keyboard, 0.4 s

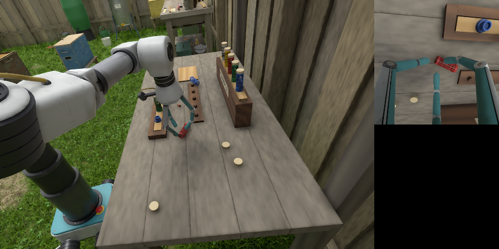R -85 460 540, 5 99 11, 40 -12 91, 37, tips 0 -25 199, 22 13 199, -22 12 200. Base. Camera 1316, -8 63 77, 99 12 0

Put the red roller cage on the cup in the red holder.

> a1 f7
